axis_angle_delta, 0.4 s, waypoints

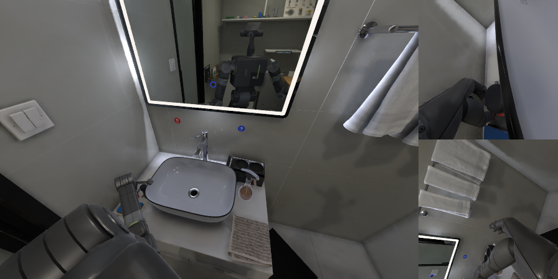R 384 -363 1127, 41 91 9, 85 -35 -39, 96, tips 15 -12 123, 21 106 124, 4 106 125, -13 107 122, -28 104 102. L 186 674 725, -26 12 -96, -60 -80 6, 14, tips 15 -31 125, 24 -59 126, 6 -61 125, -10 -40 66, -21 -39 60. Base. Head 35 36. Camera 68 50 1440, 65 47 -60, 58 -82 -1

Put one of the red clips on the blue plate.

right position: 0.0 0.0 0.0
left position: -0.1 -0.1 1.6; rotation: -0.59 0.68 -0.44 1.2; gripper: 0.0; thumb: 0.1 -1.7 -0.5; index: -0.2 0.7 -0.2; middle: 0.0 0.7 -0.3; ring: 0.0 0.0 -0.5; little: 0.0 0.0 -0.3
base: 0.0 0.0 0.0
head: -0.1 0.0
